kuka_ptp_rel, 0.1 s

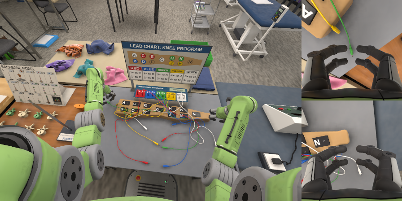R joints 24 -23 66 66 43 -117 116, 490 -364 870, 25 -5 -97, -18 -98 0, 19, tips 18 -18 131, 18 18 131, -18 18 130, -18 -18 131. L joints 20 19 44 30 142 114 75, 576 381 819, 0 0 -100, -68 73 0, 19, tips 18 18 131, 18 -18 130, -18 -17 130, -18 17 130. Torso joints 708. Base. Camera 105 8 1545, 57 6 -82, 11 -99 0

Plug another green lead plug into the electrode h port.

R: GRIP(19.0)
L: PTP_REL {A1 -0.18, A2 1.30, A3 -3.07, A4 0.13, A5 1.11, A6 -2.24, A7 5.35}
L: GRIP(19.3)
